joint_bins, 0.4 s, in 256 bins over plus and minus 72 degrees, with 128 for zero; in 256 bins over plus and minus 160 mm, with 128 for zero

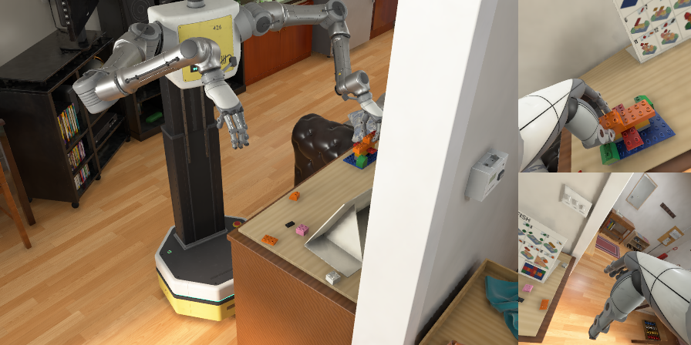R joints 71 59 -40 98 -117 90 -133, 661 -200 455, 0 0 -100, 100 0 0, 104, tips 9 -10 133, 25 112 135, 7 113 135, -11 113 131. L joints -8 86 -39 111 12 -28 90, 463 543 102, 3 -9 -100, -96 -27 -1, 29, tips 14 -24 134, 25 -69 135, 6 -70 135, -11 -46 61. Torso joints 900. Base. Camera 1774 -791 1187, -70 43 -57, 53 85 -2

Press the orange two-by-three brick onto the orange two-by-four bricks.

128 128 128 128 128 128 128 255 128 128 128 128 128 128 128 128 128 128 128 128 127 129 129 129 128 128 129 85 128 132 128 128 123 128 128 124 128 128 128 128 128 128 128 128
